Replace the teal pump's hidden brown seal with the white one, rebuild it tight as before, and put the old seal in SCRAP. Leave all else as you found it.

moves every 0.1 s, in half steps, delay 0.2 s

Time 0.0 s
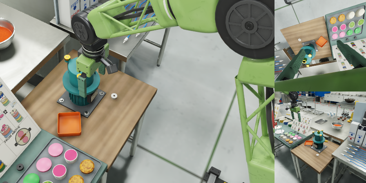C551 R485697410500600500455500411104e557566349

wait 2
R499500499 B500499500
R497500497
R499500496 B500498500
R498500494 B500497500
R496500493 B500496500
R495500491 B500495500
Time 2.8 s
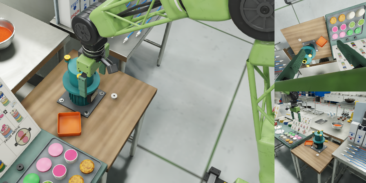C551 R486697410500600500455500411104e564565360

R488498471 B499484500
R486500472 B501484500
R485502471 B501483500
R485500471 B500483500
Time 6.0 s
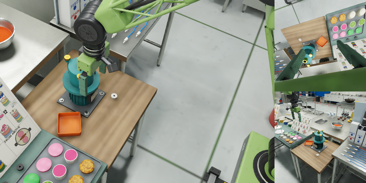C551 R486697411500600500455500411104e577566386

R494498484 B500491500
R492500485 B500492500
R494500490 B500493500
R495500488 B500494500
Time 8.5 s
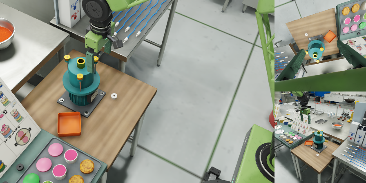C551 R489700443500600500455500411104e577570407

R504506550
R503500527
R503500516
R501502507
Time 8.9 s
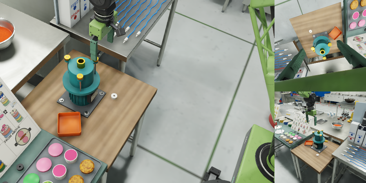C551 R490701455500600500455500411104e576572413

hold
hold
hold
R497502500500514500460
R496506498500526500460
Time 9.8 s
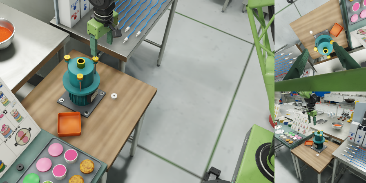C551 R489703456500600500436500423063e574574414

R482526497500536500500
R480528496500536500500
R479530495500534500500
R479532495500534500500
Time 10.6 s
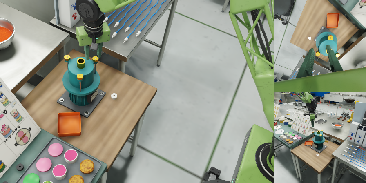C551 R480716454500600500405500468036e563582416

R482530495500536500500
R480532496500536500500
R480532496500534500500
R480530496500534500500
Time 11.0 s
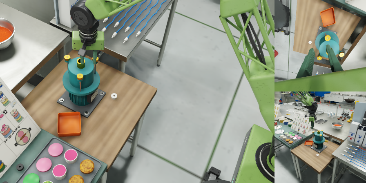C551 R476723453500600500400500496036e558586417

R482528495500536500500
R483526496501536501500
R486524496501536501500
R487522498500536500500
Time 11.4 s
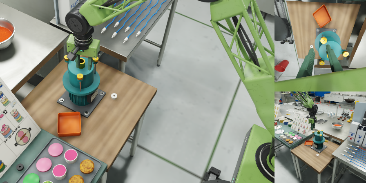C551 R472729452500600500403500523036e553590418

R490518498500534500500
R493516498500534500500
R495512497500536500500
R494512500500536500500
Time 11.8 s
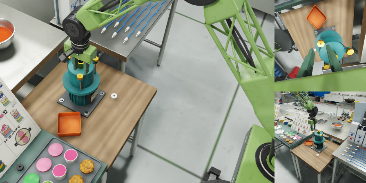C551 R470733451500600500412500548036e550593418

R497508500500536500500
R497508500500534500500
R497508500500526500500
R500508500500516500500
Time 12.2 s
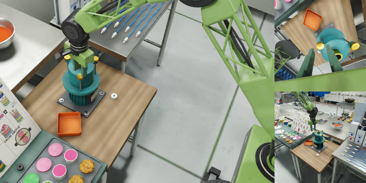C551 R469736451500600500429500570036e548595418

R500504500
hold
R500500500
hold
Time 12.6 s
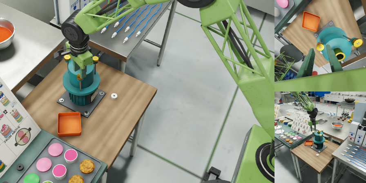C551 R469737451500600500434500575036e548595419

R500502500
R500518500
R500532500
R500530500
R501518499
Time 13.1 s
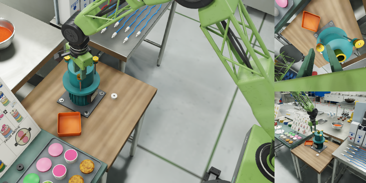C551 R469740451500600500434500575036e546597419

R501508499
R500504500
hold
R500500500500502500464
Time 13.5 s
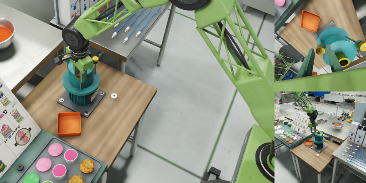C551 R469743451500600500434500575036e545598420

hold
hold
hold
hold
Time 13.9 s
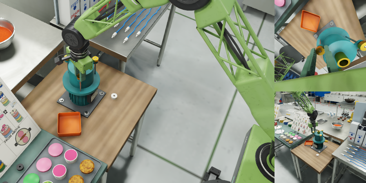C551 R469743451500600500435500576024e545598420

hold
hold
hold
R500500500500466500500
R500500500500432500500
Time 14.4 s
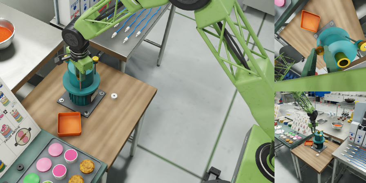C551 R469743451500600500435500576023e545598420

R500500500500420500500
R500500500500418500500
R500500500500420500500
R500500500500420500500
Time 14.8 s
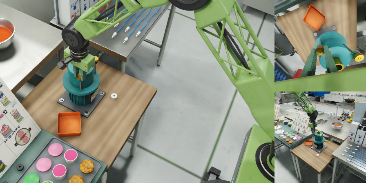C551 R469743451500600500407500536023e545598420

R500500500500420500500
R500500500500420500500
R500500500500420500500
R500500500500420500500
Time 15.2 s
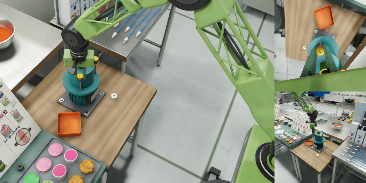C551 R469743451500600500403500476023e545598420

R500500500500420500500
R500500500500420500500
R500500500500420500500
R500500500499420501500
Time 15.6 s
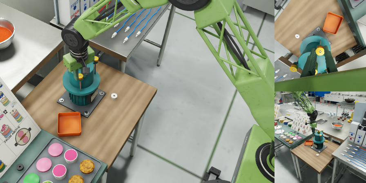C551 R469743451500600500434500425023e545598419

R500500500499420501500
R501500501500420500500
R500500500500420500500
R500500500500420500500
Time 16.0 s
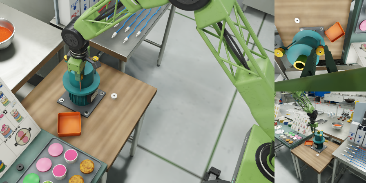C551 R469743451500600500490500401023e545598419

R500500500500420500500
R501500501499420499500
R501500501499420499500
R501500501500420500500
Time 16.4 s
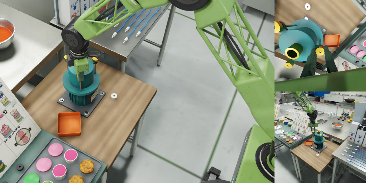C551 R469743451500600500549500413023e545598419

R500500500500420500500
R500500500499420499500
R501500501499420499500
R501500501500420500500
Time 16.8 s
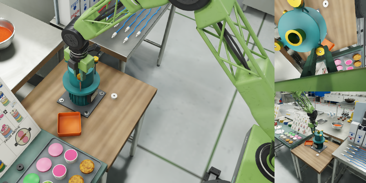C551 R469743451500600501590500457023e545598419

R501500501500420500500
R501500501499420499500
R501500501499420499500
R500500500500420500500
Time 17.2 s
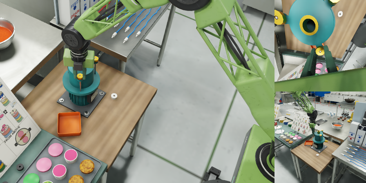C551 R469743451500600500599500517023e545598419

R500500500500424500500
R501500501500448500500
hold
R501500501500496500500
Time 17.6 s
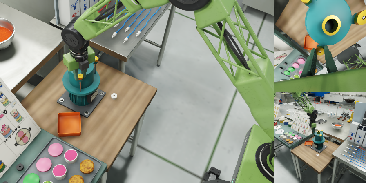C551 R469743451500600500574500567023e545598419

hold
hold
R500500500500502500511
hold
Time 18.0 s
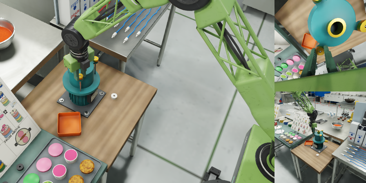C551 R469743451500600500570500571023e545598419

hold
hold
hold
R500500500500512500500
R500500500500528500500
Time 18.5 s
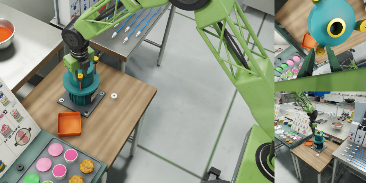C551 R469743451500600500571500571034e545598419

R500500500500550500500
R500500500500568500500
R500500500500578500500
R500500500500580500500
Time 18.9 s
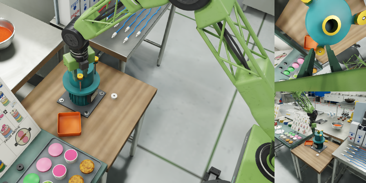C551 R469743451500600500588500548034e545598419

R500500500500580500500
R500500500500580500500
R500500500500580500500
R500500500500578500500
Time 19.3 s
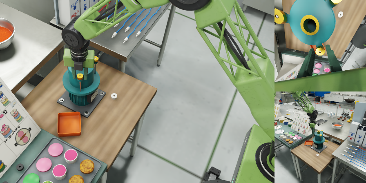C551 R469743451500600500599500489034e545598419

R500500500500578500500
R500500500500580500500
R500500500500580500500
R500500500500580500500
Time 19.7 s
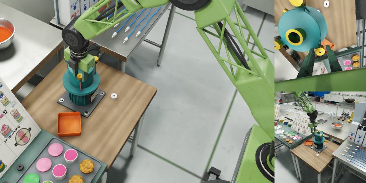C551 R469743451500600500575500434034e545598419

R500500500500580500500
R500500500499580499500
R500500500499580499500
R500500500501580499500
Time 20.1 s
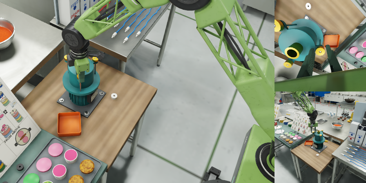C551 R469743451500600500523500403034e545598420

R500500500501578499500
R500500500500578500500
R500500503500580500500
R500498500500580500500
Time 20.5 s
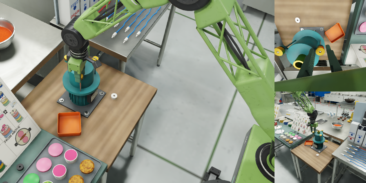C551 R469743451501600500464500407034e545598420

R500500500500580500500
R500500500500580500500
R500500500500580500500
R500500500500580500500
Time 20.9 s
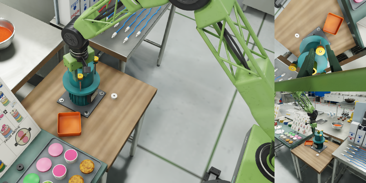C551 R469743451500600500417500445034e545598420

R500500500501578499500
R500500500501578499500
R500500500500580500500
R500500500500580500500
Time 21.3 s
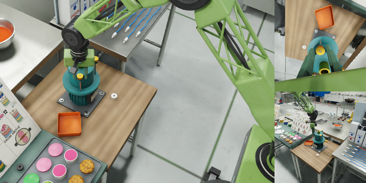C551 R469743451501600500400501502034e545598420

R500500500500580500500
R500502500500580500500
R500500500500580500500
R500500500501580499500
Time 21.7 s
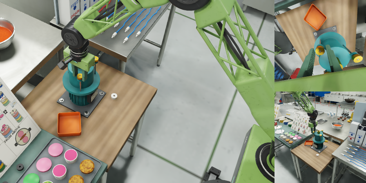C551 R469743451500600500420500560034e545598420

R500500500501580499500
R500500500500578500500
R500500500500578500500
R500500500500556500500
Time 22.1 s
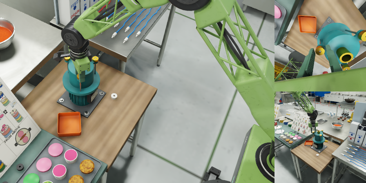C551 R469743451500600500468500595034e545598420

hold
R500500500500504500500
R500500500500500500466
hold
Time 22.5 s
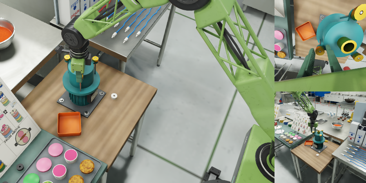C551 R469743451500600499500501600034e545598420

hold
hold
hold
hold
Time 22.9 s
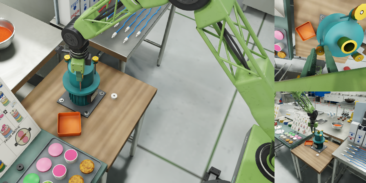C551 R469743451500600499500501600024e545598420

hold
R500498500500476500500
R500498500500444500500
R500498500501426501500
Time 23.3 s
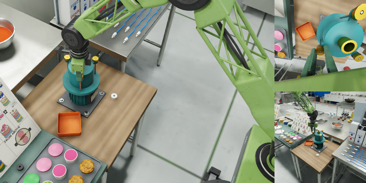C551 R469743451500600499498501600023e545598420

R501498501501422501500
R501498501500422500500
R500498500500420500500
R500498500500420500500
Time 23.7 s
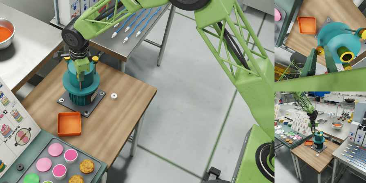C551 R469743451500600500446500584023e545598420

R500500500500422500500
R501500501500422500500
R500500500500420500500
R500500500500420500500
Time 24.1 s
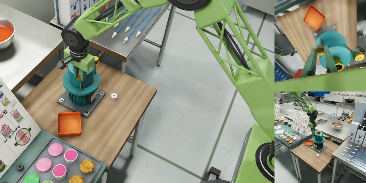C551 R469743451500600500408500538023e545598419

R500500500500422500500
R500500500500422500500
R500500500499422501500
R500500500499422501500
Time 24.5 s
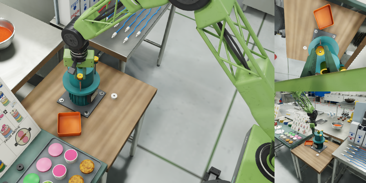C551 R469743451500600500402500479023e545598419

R501500501500420500500
R500500500500420500500
R500500500500422500500
R500500500500422500500
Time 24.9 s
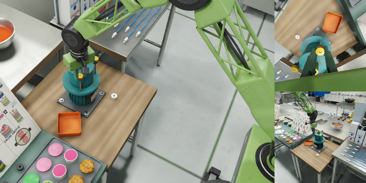C551 R469743451500600500432500427023e545598419

R500500500500422500500
R500500500500420500500
R501500501500420500500
R501500501500422500500
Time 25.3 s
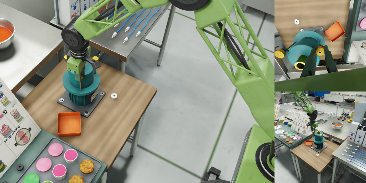C551 R469743451500600500485500401023e545598419

R500500500499422499500
R500500500499422499500
R500500500499420501500
R500500500499420501500
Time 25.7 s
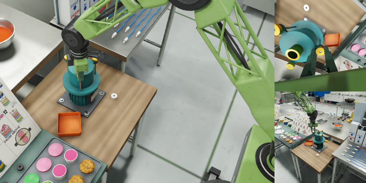C551 R469743451500600500544500410023e545598419

R501500501500422500500
R501500501500422500500
R500500500500422500500
R500500500500422500500
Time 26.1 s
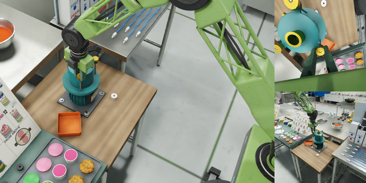C551 R469743451500600500587500451023e545598419

R500500500500420500500
R501500501500420500500
R501500501500422500500
R500500500500422500500
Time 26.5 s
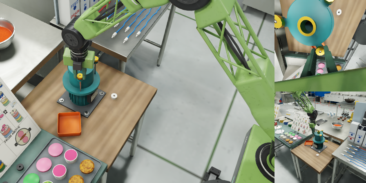C551 R469743451500600500600500510023e545598419

R500500500500420500500
R500500500500434500500
R501500501500466500500
R501500501500490500500
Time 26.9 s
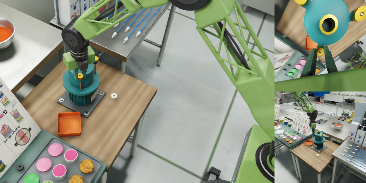C551 R469743451500600500577500564023e545598419

hold
hold
R500500500500500500511
hold
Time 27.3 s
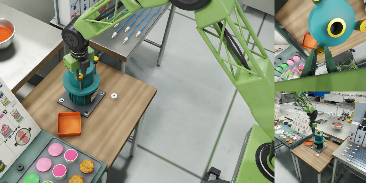C551 R469743451500600500571500571023e545598419

hold
hold
R500500500500506500500
R500500500500520500500
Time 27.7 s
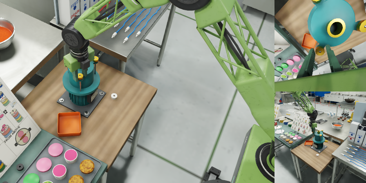C551 R469743451500600500571500571034e545598419

R500498500500538500500
R500498500500560500500
R500500500500574500500
R500502500500578500500
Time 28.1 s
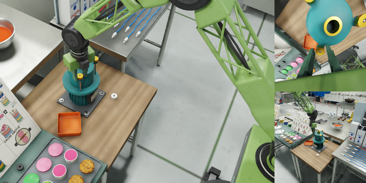C551 R469742451500600500584500554034e545598419

R500500500500580500500
R500500500500580500500
R500500500500580500500
R500500500499580499500
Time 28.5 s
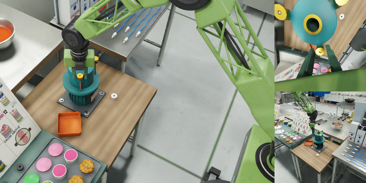C551 R469742451500600500600500497034e545598419

R500500500499580499500
R500500500500580500500
R500500500501580499500
R500500500501578499500
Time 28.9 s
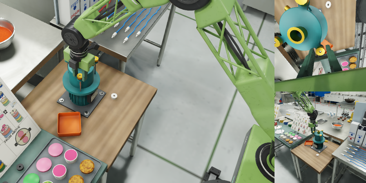C551 R469743451500600500580500440034e545598420

R500502500500578500500
R500500500500580500500
R500498500500580500500
R500500500500580500500
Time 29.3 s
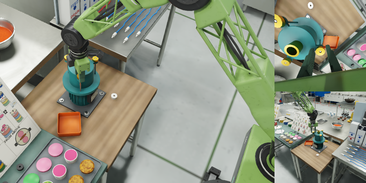C551 R469743451500600500531500405034e545598420

R501500501500580500500
R500500500500580500500
R500500500500580500500
R500500500501580499500
